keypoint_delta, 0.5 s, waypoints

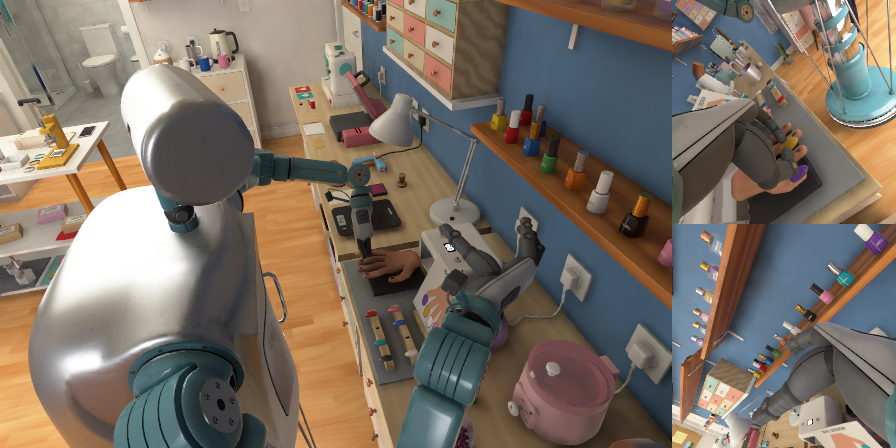R 185 380 484, -7 -14 99, 99 9 9, 96, tips 15 -12 123, 21 106 124, 4 106 125. L 8 780 915, 0 100 0, -16 0 99, 3, tips 18 -33 107, 18 -58 108, 7 -44 65. Base. Camera 863, -5 59 81, 100 9 0

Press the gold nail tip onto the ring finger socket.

R500500500 L496512497501499496500499505t501497498i501504498m500500500 B500500500
